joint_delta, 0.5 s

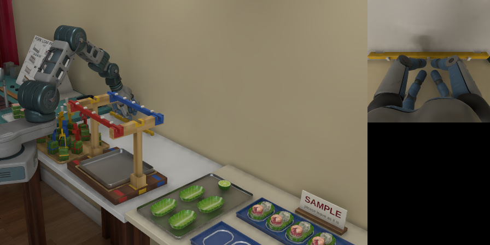R joints -31 -16 39 97 8 19 -30, 594 437 62, 39 21 -90, 23 92 31, 22, tips 0 -21 158, 20 0 158, 0 20 158, -21 0 157. Torso joints 586. Base. Camera 267 -1558 879, 26 88 -39, 96 -27 3

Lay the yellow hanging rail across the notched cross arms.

R500498550504499448509500t500501500i500500500m500500500r499500500 B500500500
